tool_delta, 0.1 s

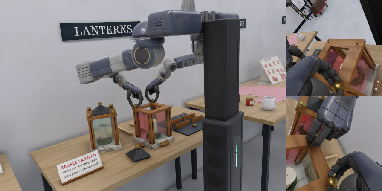R 31 365 1387, 0 100 0, -97 0 23, 17, tips 14 32 124, 24 63 125, 5 64 125, -10 43 56, -22 42 51. L -75 365 1308, 0 100 0, -100 0 -2, 16, tips 16 -31 124, 24 -62 125, 6 -62 125, -10 -42 56, -22 -42 51. Base. Camera 591, -2 23 97, 100 8 0

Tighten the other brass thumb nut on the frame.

R500500500500500548485t503515496i499493498m500491497r500500500l501499501 L500500500500500544485t500484495i498508498m500508497r500500500l500500501 B500500500
